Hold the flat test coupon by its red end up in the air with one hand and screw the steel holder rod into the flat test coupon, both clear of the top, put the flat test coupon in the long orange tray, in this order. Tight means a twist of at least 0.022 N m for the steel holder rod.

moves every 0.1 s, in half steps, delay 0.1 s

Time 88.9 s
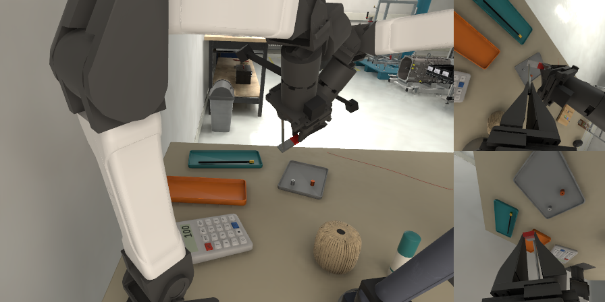C528 R546577414460591512554534423018 L533551392523580555585456529005

hold
hold
L502500500491478482517
L502500500485452464500
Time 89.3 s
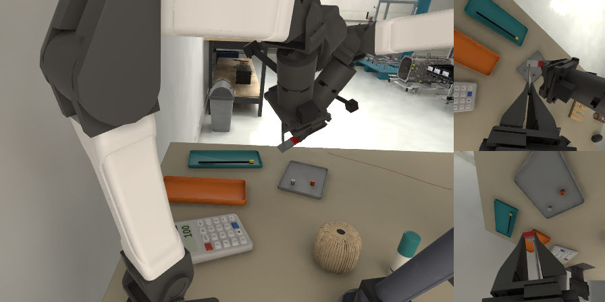C528 R546577414460591512555534423018 L533551392523580555589459522005

L502500500476422447500
L502500500472404435500
L504500500468394427500
L504500498466390425500
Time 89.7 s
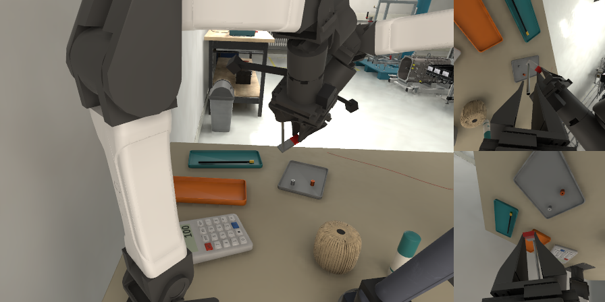C528 R546577414460591512555534423018 L533551392524580555547441566022

L502500498466390425500
L500500500466390425500
L500500500466390427500
L500500500466390427500
